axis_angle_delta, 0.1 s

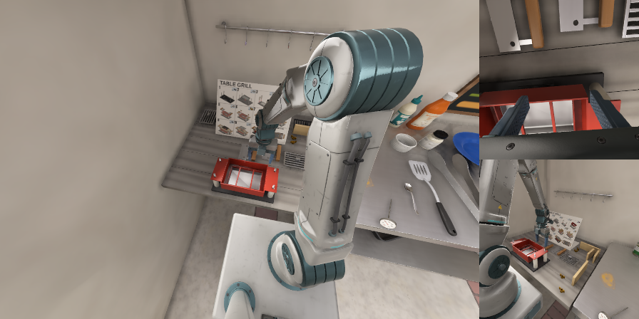R 424 151 121, -5 1 -100, -3 -100 -1, 83. Base. Camera -5 164 717, 56 11 -82, 19 -98 0

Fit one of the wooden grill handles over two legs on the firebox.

position: 4.8 -3.7 -0.7; rotation: 0.00 0.96 -0.29 1.6; gripper: 5.0
